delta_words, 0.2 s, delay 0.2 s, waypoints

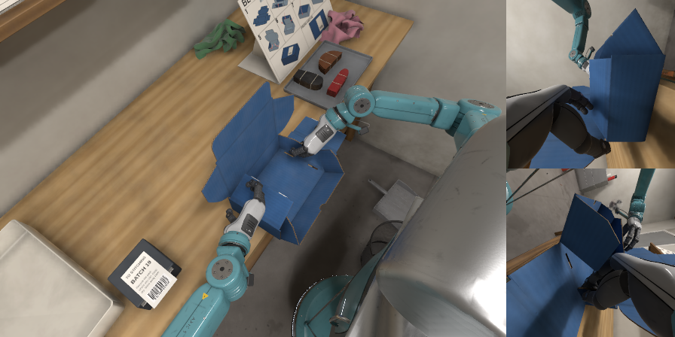R 75 751 486, -52 81 27, -57 -10 -81, 0, tips 12 40 123, 22 50 125, 4 55 125. L -85 677 296, -36 60 71, -70 33 -63, 68, tips 15 -6 125, 21 -88 125, 4 -88 125. Base. Camera 1628, -7 87 49, 100 8 0

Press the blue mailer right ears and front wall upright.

R right 2 down 3 tipaway 0t506528486i497482490m501491495 L left 1 down 1 away 1 tipaway 1 close 1i500500500 B499500500
